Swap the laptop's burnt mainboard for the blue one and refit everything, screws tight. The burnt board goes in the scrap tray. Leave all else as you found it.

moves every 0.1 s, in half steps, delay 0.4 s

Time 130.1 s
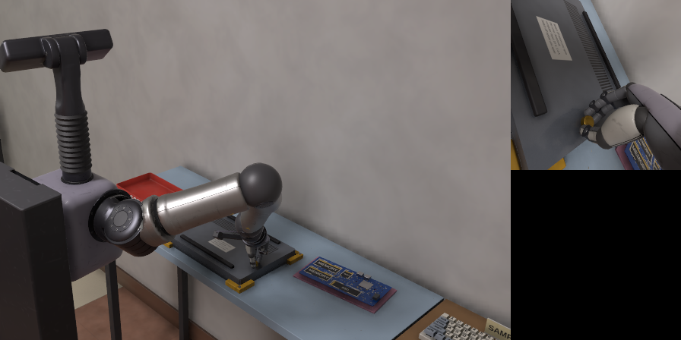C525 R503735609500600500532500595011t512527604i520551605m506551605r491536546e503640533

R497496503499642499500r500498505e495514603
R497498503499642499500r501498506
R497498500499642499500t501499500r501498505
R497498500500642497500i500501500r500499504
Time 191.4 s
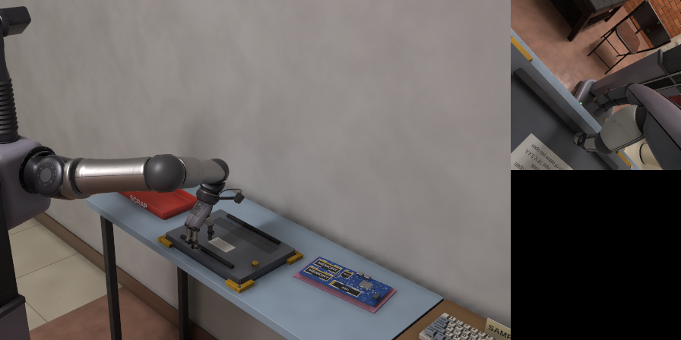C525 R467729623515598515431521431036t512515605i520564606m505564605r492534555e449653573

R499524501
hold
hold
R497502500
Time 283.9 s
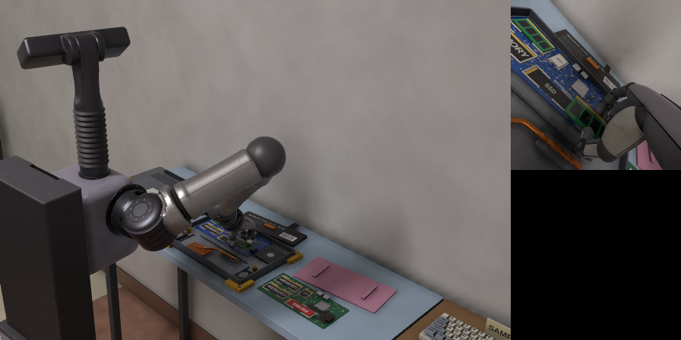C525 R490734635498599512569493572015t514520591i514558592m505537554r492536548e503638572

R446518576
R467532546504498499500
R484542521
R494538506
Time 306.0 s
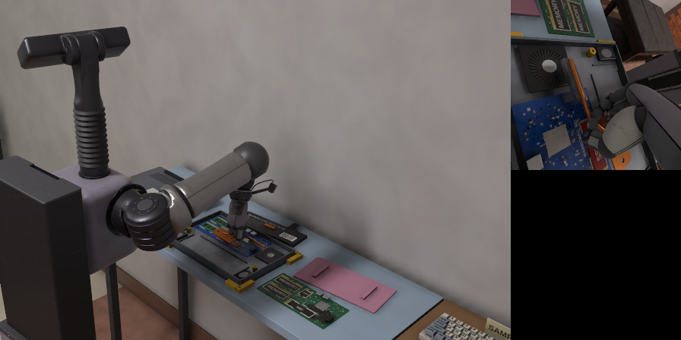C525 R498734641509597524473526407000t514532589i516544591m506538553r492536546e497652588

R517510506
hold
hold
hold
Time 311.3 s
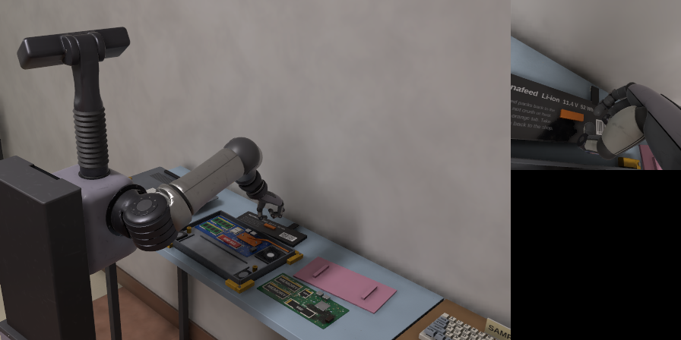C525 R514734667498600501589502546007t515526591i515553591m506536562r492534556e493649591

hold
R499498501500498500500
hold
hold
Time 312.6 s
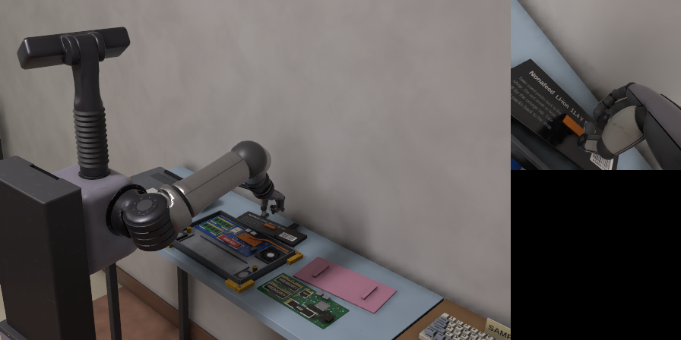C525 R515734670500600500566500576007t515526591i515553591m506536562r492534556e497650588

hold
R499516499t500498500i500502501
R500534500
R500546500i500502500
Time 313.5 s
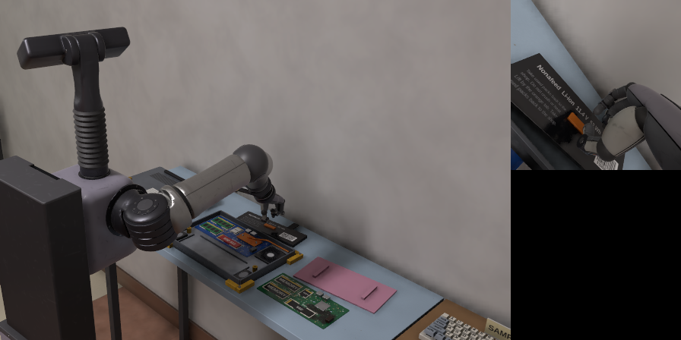C525 R515739670500600500562500579009t515524591i515555592m506536562r492534556e497654589

hold
Rt499505500i500496501
hold
Ri500495500
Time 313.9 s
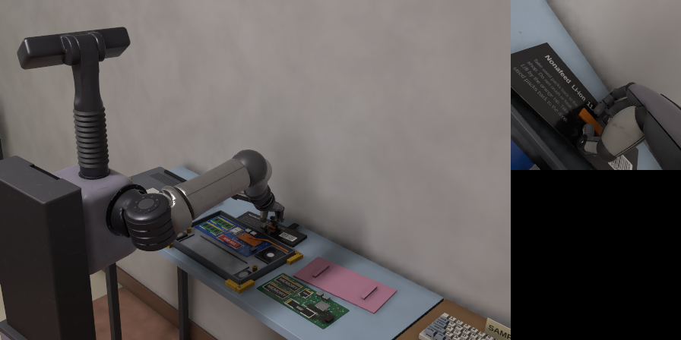C525 R515744670500600500562500579010t515524591i515555591m506536562r492534556e497657590

Rt500498500i500495500
Ri500495500
Ri500495500
Ri500495500
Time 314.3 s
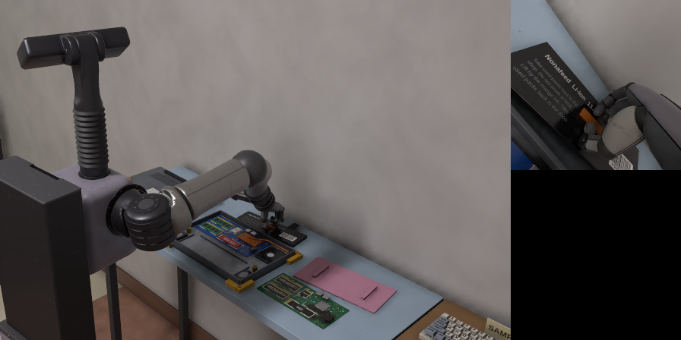C525 R515744670500600500562500579005t514527591i515552592m506536562r492534556e497657590

Rt500503499i500498499
Rt501510496i501493496m500500498r500500498
Rt502516492i503489492m500500497
Rt502516492i503487491r500500497
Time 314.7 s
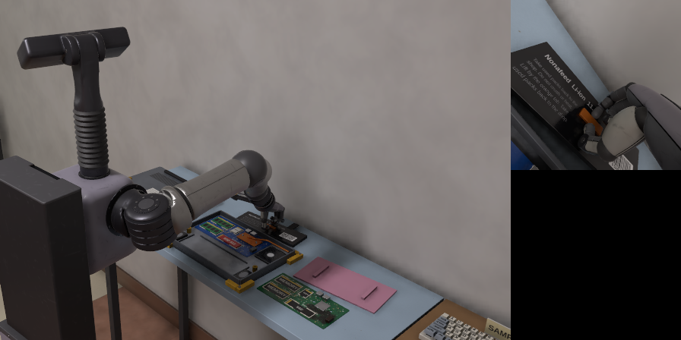C525 R515744670500600500562500579005t514525591i515547592m506536562r492534556e497657590

Rt502517491i503486490m500500497
Rm500500497r500500498
R497498500r500500498
R497496500m500500497r500500498
R497490500
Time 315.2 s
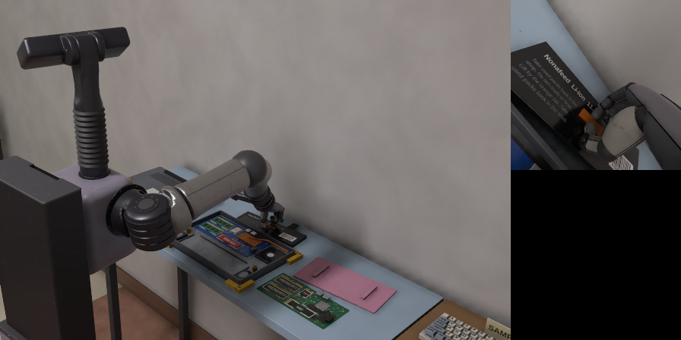C525 R515744670500600500562500579003t514526590i516547591m506537559r492534553e497657590

R499482499i503485490m500500498r500500498
R500460500
R497440497m500501498r500501498
R485428484501502501500
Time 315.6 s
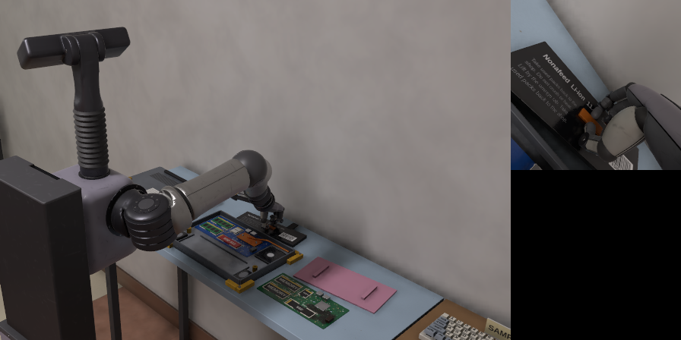C525 R514744670500600499562500579003t515527591i516547591m506537555r492534551e497657590

R465432467
R442452444500504500500
R426474427500506500500r500501499
R414490416500508500500
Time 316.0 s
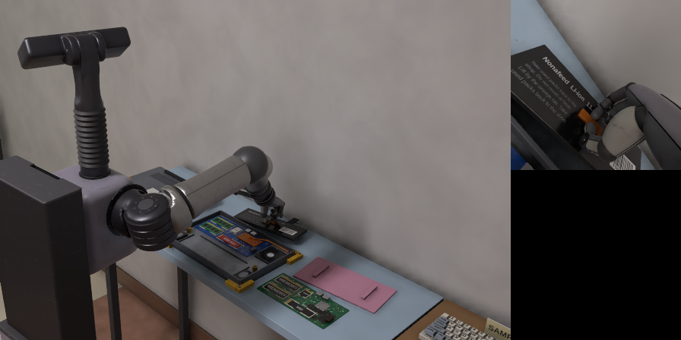C525 R514736669500600500562500579003t514526591i515546592m506537553r492535548e497651588

R410496412500508500500
R409498410500508500500
R409500410500506500500
R409498410500506500500
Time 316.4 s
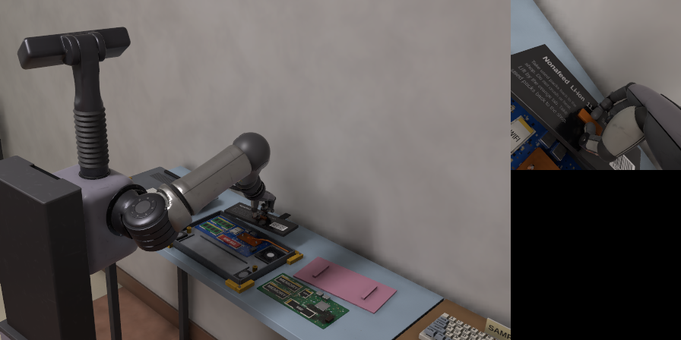C525 R504731659500600500564500577003t514526591i515546592m506538553r492535548e498641582

R410498412500506500500e500484486
R410498412499508501500e499490493
R416502417e496496501
R435514437499504501500e494506511
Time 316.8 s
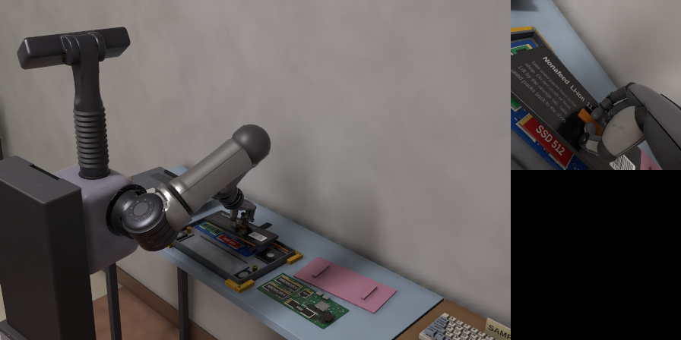C525 R489731644500600501567500574003t514526591i515546592m506538553r492536547e498635577

R459526462e496516518
R480524483499502499500e498520518
Re500514511
R496504499
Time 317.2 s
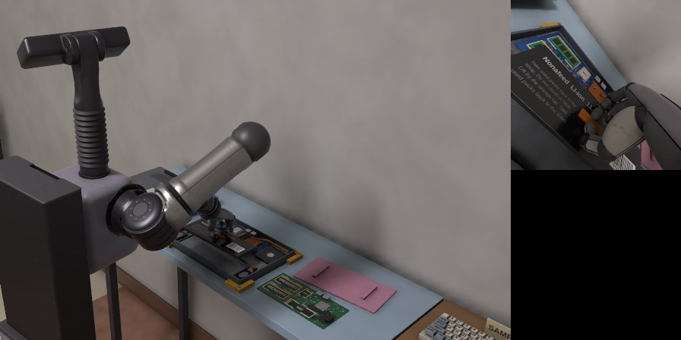C525 R475732631500600501570500571003t514526591i515546592m506538553r492536547e497634577

R499500499500500500500
hold
R500498500
R501502501501500501500
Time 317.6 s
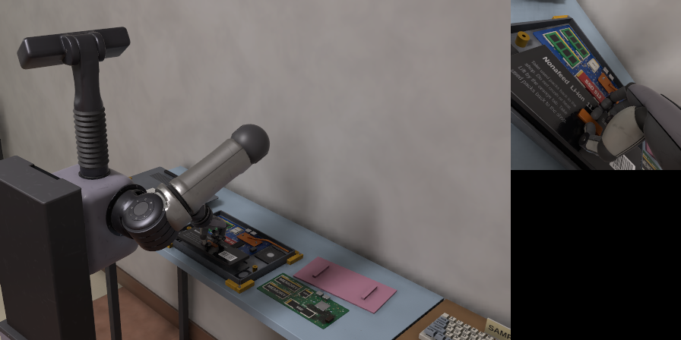C525 R473735629500600500571500571003t514526591i515546592m506538553r492536547e497636579

R503508503504500504500
R504516501506498506500
R503518500
R500518500
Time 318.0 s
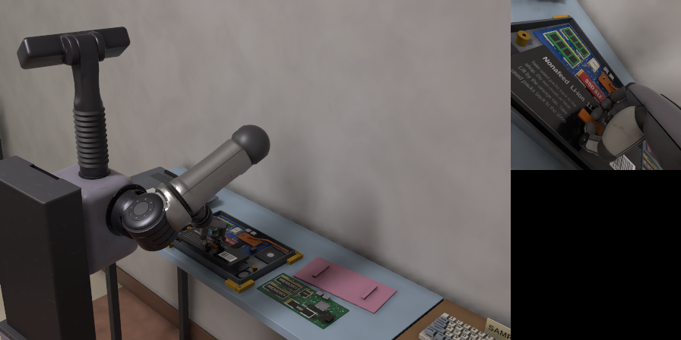C525 R473735629500600500570500571003t514526591i515546592m506538553r492536547e497637579

R499514501
R499512501
R499510501
R499508499
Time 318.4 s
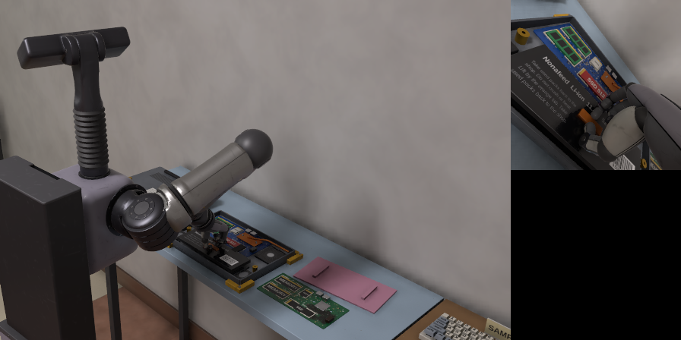C525 R474738629497600503570500572003t514526591i515546592m506538553r492536547e499639579

hold
R499500499
hold
hold
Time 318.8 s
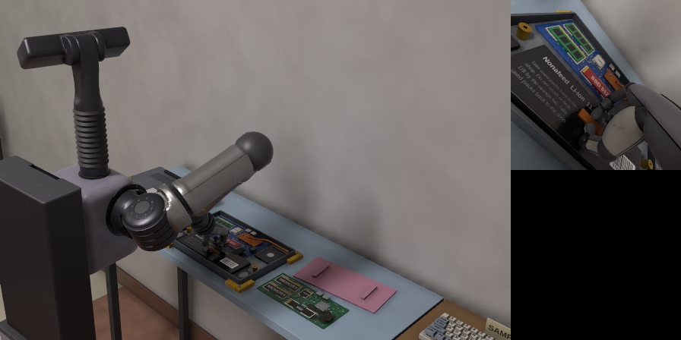C525 R474741629497600503570500572003t514526591i515546592m506538553r492536547e499641580

R499502499
R499506499
R499510499
R497514500
R497518500
R497520500
R499524499
R499526499
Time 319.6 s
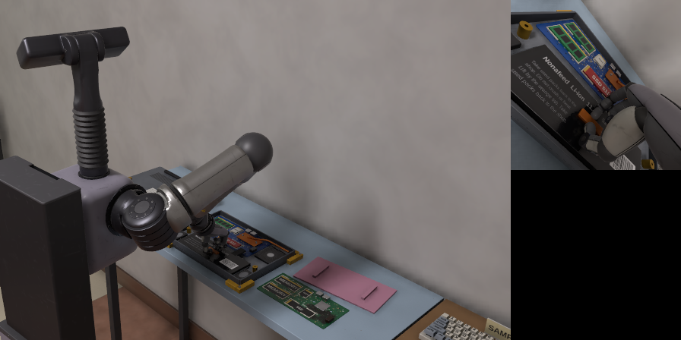C525 R474741629497600503570500572003t514526591i516547592m506538553r492536547e499642580

hold
hold
hold
R500514500
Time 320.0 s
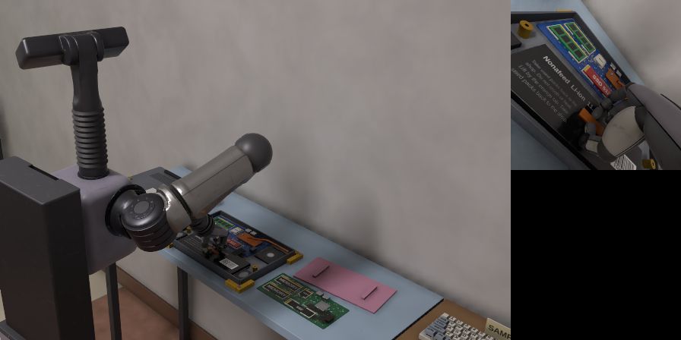C525 R474741629498600504570499572004t514526590i516547591m506538553r492536547e499642581

R500508500
R500500500
R500496500
hold
R499496499
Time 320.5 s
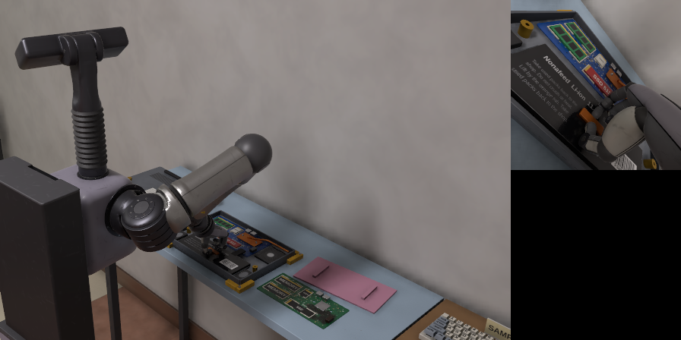C525 R474741629498600504570499572003t514526589i516547590m506538553r492536547e499642581

hold
hold
R499500499t502513493i503489493
Rt501505498i501496498
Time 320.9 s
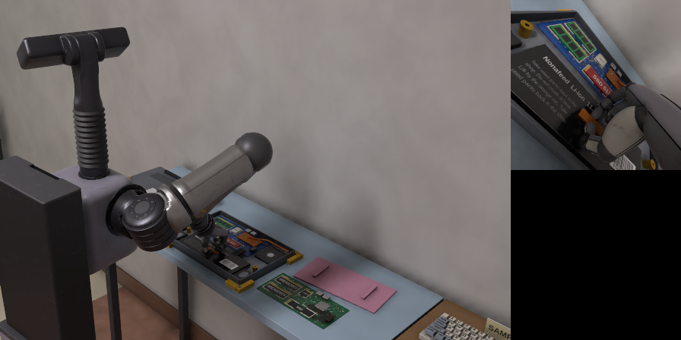C525 R474741629497600503570500572003t514526591i516547592m506538553r492536547e499642580

Rt500499500i500501500
Rt500497500i500502500
Rt500496500i500504500
Rt500495500i500504500
Rt500497500i499508500m500499504r500499504
Rt500499500m500499506r500498505
R499496501t500501500i499505500m500499506r500498505
R499480501t500502500i499503500m500500505r500499504
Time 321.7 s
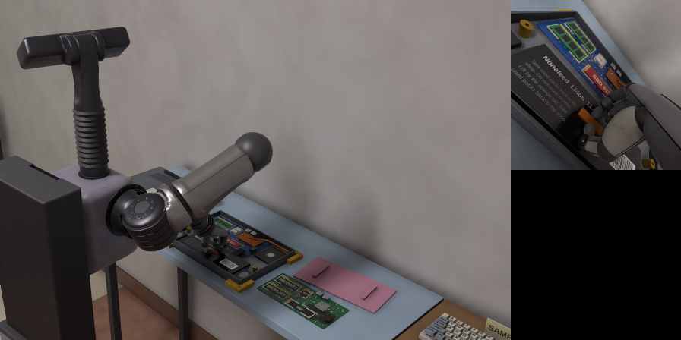C525 R474741629497600503570500572008t514523591i516549592m506538553r492536547e499642580

R499460501i499501500m500500504r500500503
R497440500i500499500
R497434500
R497450500r500500501
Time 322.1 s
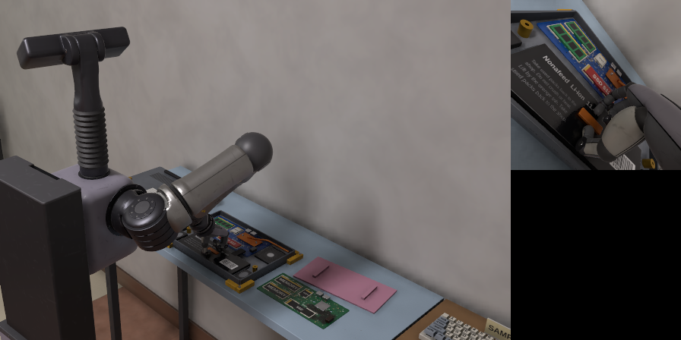C525 R474741629497600503570500572012t514522591i515556592m506536559r492534552e499641580

R499472499
R500490500
hold
hold
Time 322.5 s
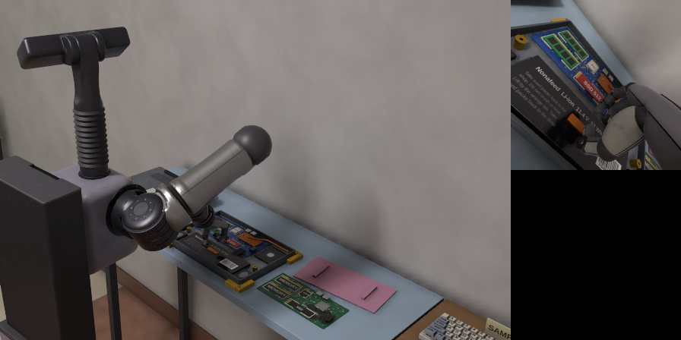C525 R474732629497600503570500572010t514523591i514556592m506536562r492534555e498633575

hold
Rt500500501i500501502m499500501
Rt500494507i500508509m499501510
Rt500482513i501520513m498512529
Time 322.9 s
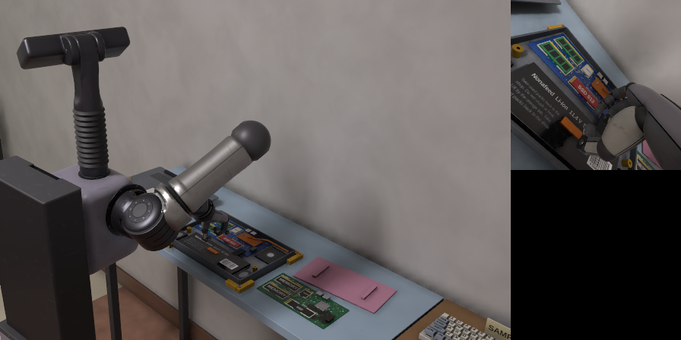C525 R474730629497600503570500572010t514523591i514556592m506536562r492534555e498632575

Rt500473512i504528510m499537540
Rt500473505i505521504m500549531
Rt498483500m502541514
Rt498491499i503505499m502523502
hold
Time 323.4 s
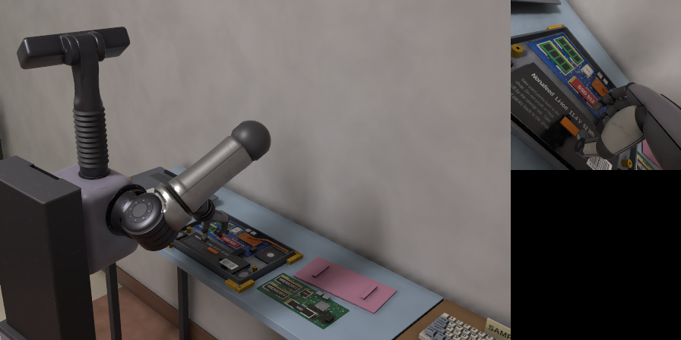C525 R474730629497600503570500572042t514507603i515576605m504547591r492534555e498632575

hold
R499500501500504500500t500501500i500499500m500500499
R500498503499516501500t500509501i500488501m500491499
R503498506499532501500t500516501i500486501m500488500
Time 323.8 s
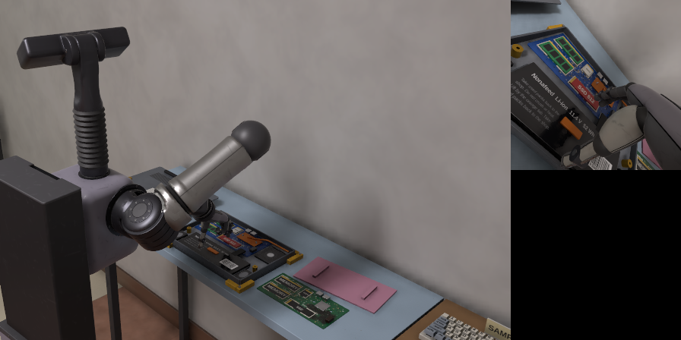C525 R474730629497600503570500572081t512490603i520588604m505589606r492534555e498632575

R506496509499554504500t500515501i500487500m500487500e490512527
R510496510499570504500t500513500i500489500m500488500
R511498511497584506500t500512500i500489500m500488500
R511498511497592506500t500506500i500495500m500489500
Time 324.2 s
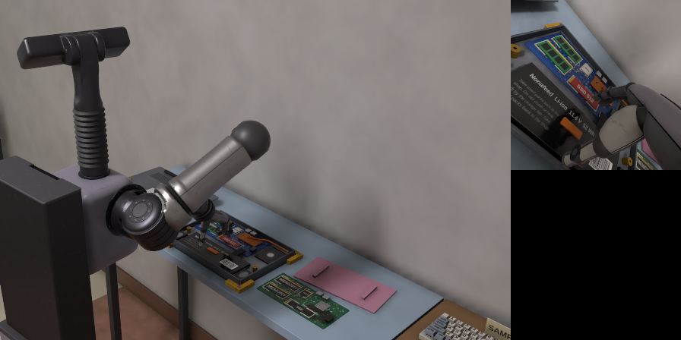C525 R474730629497600502575501566070t513498604i520579606m505582605r492534555e497632576

R513496513497598506500t500505500i500495500m500495500
R513496513497600506500t501500500i500499500m499500500
R513496513497600506500t501508499i500495499m500498499r500500499
R511496511499598504500t500502500i500499500m500498500r500501500
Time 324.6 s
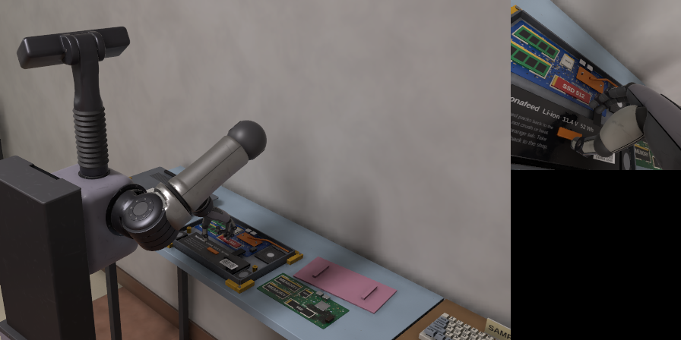C525 R476729631495600503596504528042t512512605i520566605m505567605r492534555e495635582

R511496511500598506500t500508499i499495499m500495499r500500499
R511496511503598506500t499498500i500501500m500499500r500500501
R511496511503598506500
R511496511504598504500m500501501
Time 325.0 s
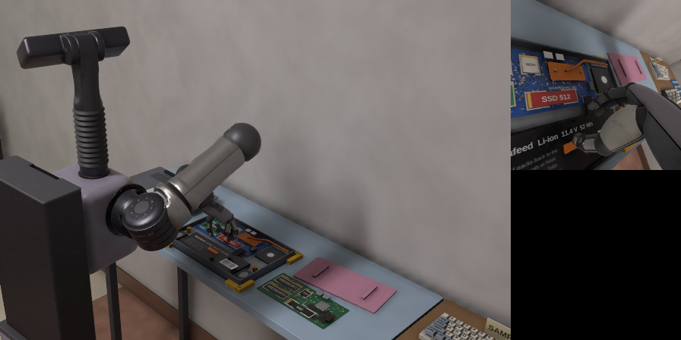C525 R479729633494600505595507471034t513517604i520563605m505564605r492534555e492639588

R511496511504598504500
R513496513504598504500
R513496513504600504500
R513496513506600503500
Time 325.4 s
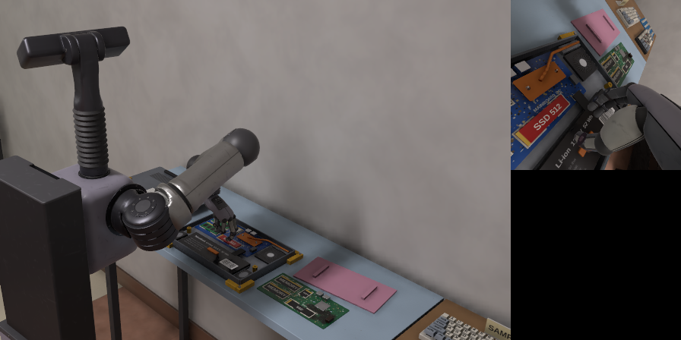C525 R481728635495599510564511424035t512516604i520563605m505563605r492534556e492644590

R510496513506598500500
R510496513507598499500
R510496513507598499500
R510496513507598499500
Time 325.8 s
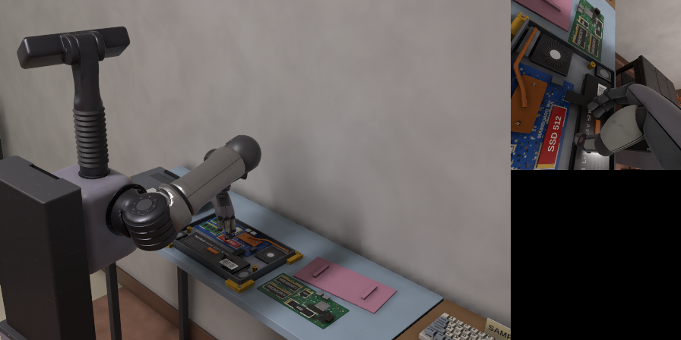C525 R483728638500599514512514402036t512515604i520563605m505563605r492534556e493649591

R510496513506592500500
R508496511504584499500
R508496509504570499500
R506496506504554499500
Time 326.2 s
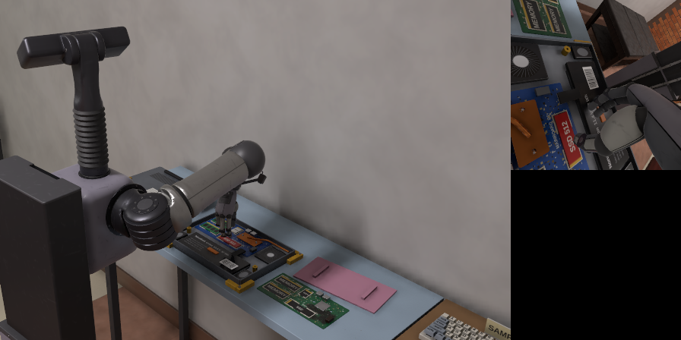C525 R485727640509598516458518411036t512515604i520563605m505563605r492534556e496651589

R501496504503532500500
hold
R499498501500504500500
hold
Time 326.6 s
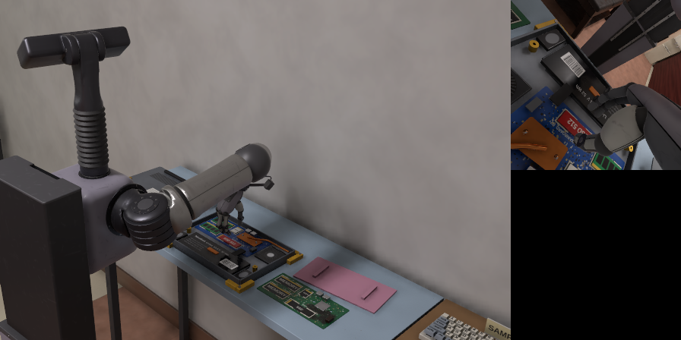C525 R487727642516598513425520437036t512515604i520563605m505563605r492534556e499651586

hold
hold
B500503501
B500511503
B500522506
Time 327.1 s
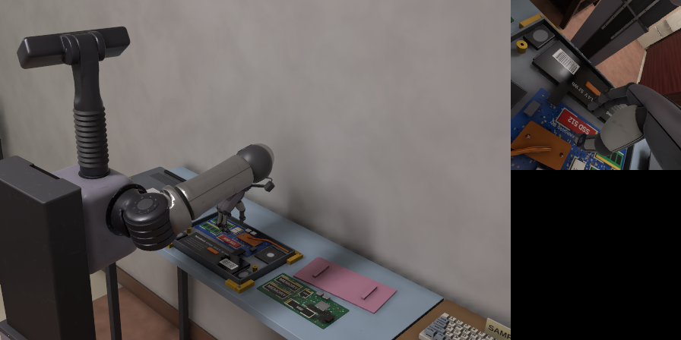C525 R488727642516598512421520443036t512515604i520563605m505563605r492534556e499651585

B500535509
B499546512
B499554515
B499561517
B499566519
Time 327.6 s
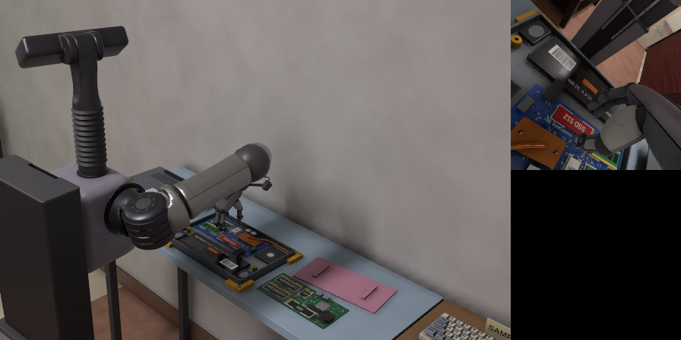C525 R482727646516598513421520442036t512515604i520563605m505563605r492534556e493651592

B498568519
B498568519
R497498497 B498566518
B499562517
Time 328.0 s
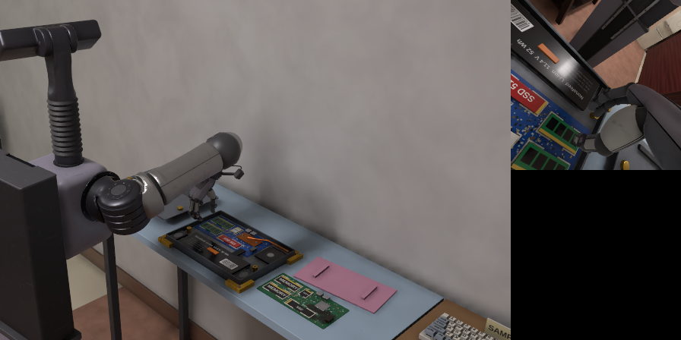C525 R459727664516598513424520438036t512515604i520563605m505563605r492534556e471651611

B499556516
B499548514
B499537511
B500526507
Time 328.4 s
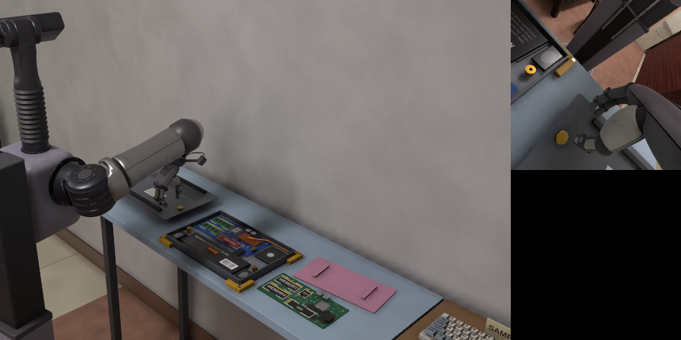C525 R430727684515598514428520434036t512515604i520563605m505563605r492534556e446651631

B500514504
hold
hold
hold
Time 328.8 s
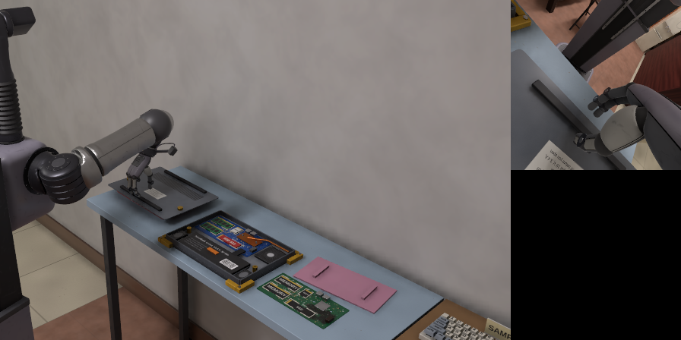C525 R410727697515598514430520431036t512515604i520563605m505563605r492534556e430651643

hold
hold
R494516500
R494534500
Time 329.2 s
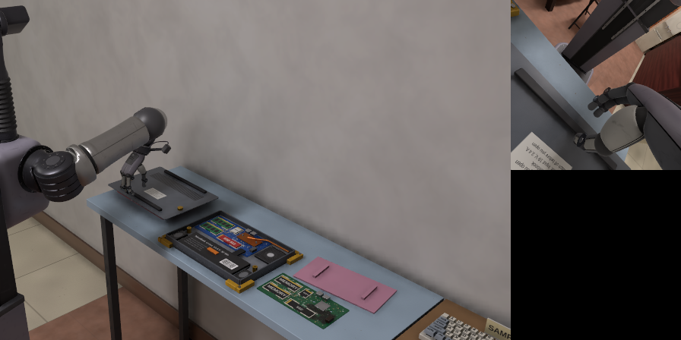C525 R409727698514598514430520431036t512515604i520563605m505563605r492534556e429651643

R494544500
R494542500501500499500
R496532501
R497526500
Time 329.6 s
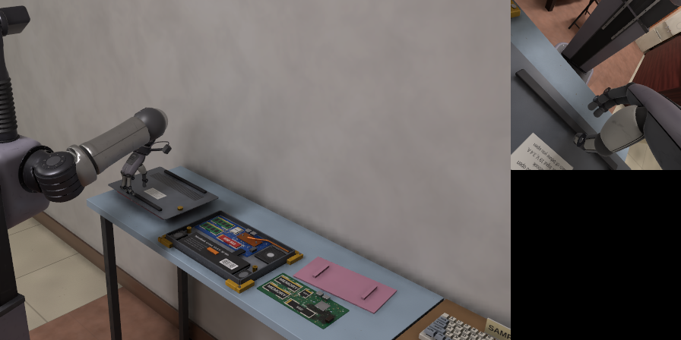C525 R409728698514598514430520431036t512515604i520563605m505563605r492534556e429652644

R499516499
R499508499
hold
hold
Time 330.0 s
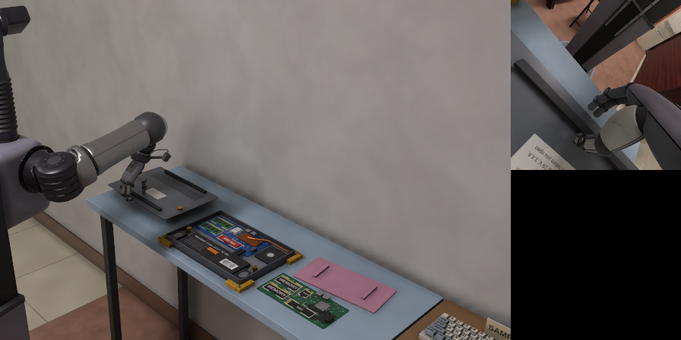C525 R408735698515598515430521431036t512515604i520563605m505563605r492534556e428656645

R499498499t500505501i500497501m500496500
R499496499i500496501m500495500
Rt500506500i500495500m500495500
Rt501507500i500494500m500495500
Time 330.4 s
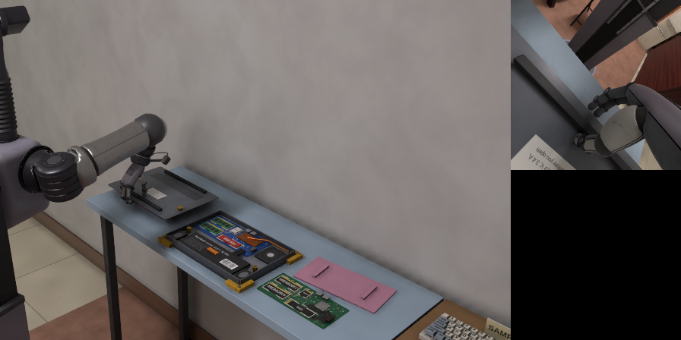C525 R408736698515598515430521431037t512514604i520563605m505563605r492534556e428656645

Rt501507500i500493500m500499500
Rt500507500i500499500
Rt501509498i499496499m500496499r500500499
Rt502522493i498489496m500489496r500500498
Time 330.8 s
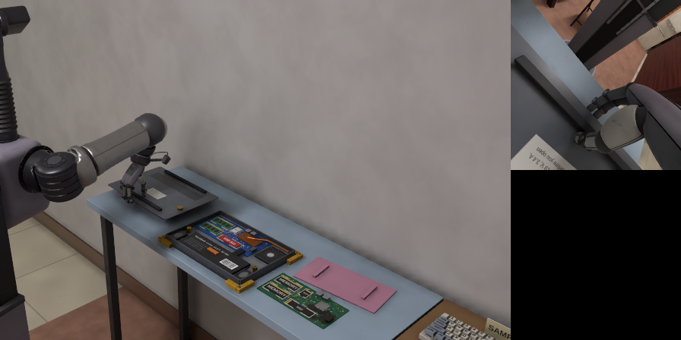C525 R408736698515598515431521431028t512518605i520559606m505559606r492534556e429656645

Rt504534486i498482494m499483493r500500497
Rt504536483i498481493m499482492
Rt504537483i498480493m499482492r500500498
Rr500500498
Rt504536483r500500498
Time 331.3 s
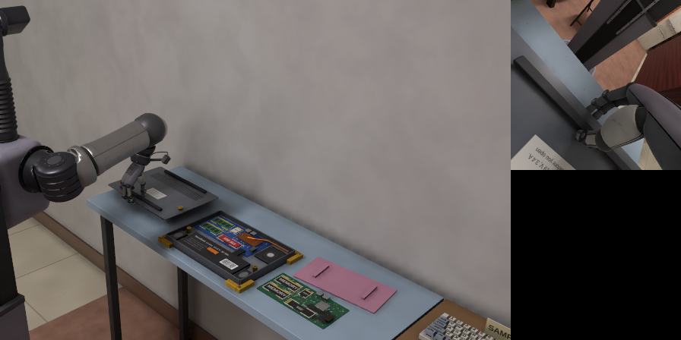C525 R408736698515598515430521431024t512520605i520557605m505557605r492534555e429656645

Rr500500498
hold
Rr500500498
hold
hold
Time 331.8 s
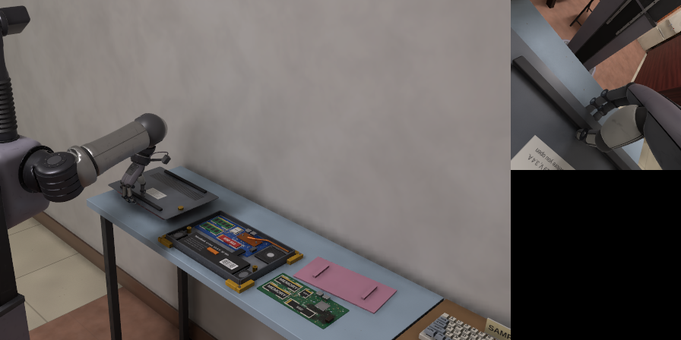C525 R408736698515598515430521431023t512521605i522556605m504556605r492534550e429656645

Rr500498500
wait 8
R497498500500500497500
R497494500501500496500
R497490500504500496500
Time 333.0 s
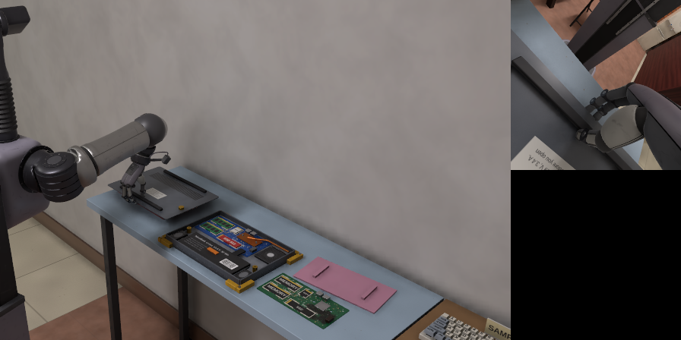C525 R408736698515598515430521431023t512521605i522556605m504556605r492532549e429656645

R497484500
R499478499
R499474499
R499474499
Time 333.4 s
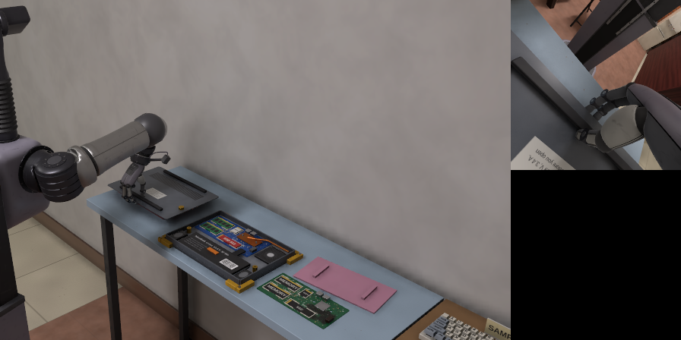C525 R408736698516598515431522431023t512521605i522556605m504556605r492532549e428655645

R497478500503500497500
hold
hold
hold
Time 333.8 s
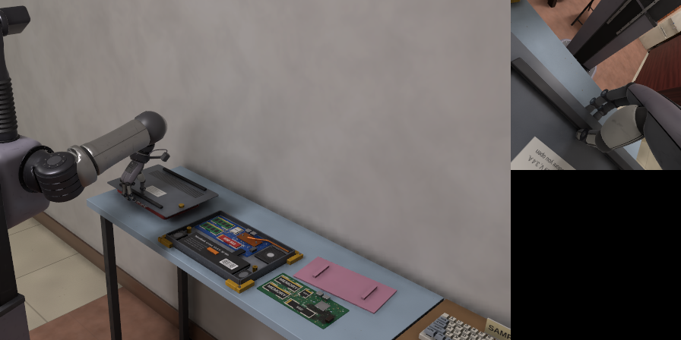C525 R408733698516597516431523432023t512521605i522556605m504556605r492532549e429653644

hold
R509496483500502497500
R523496463499504499500
R541496439
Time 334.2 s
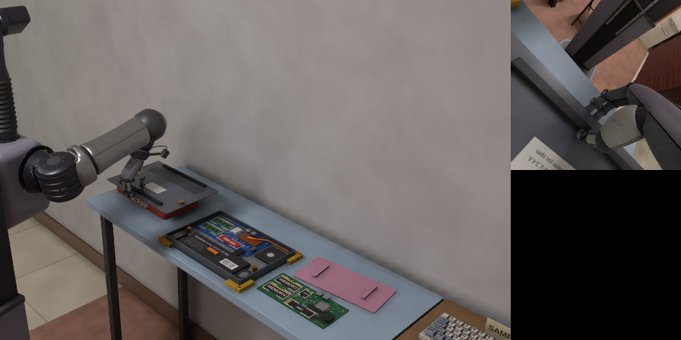C525 R408731698517597517431524432023t512521605i522556605m504556605r492532549e429652644

R557496421
R567496411
R570496406
R571496404
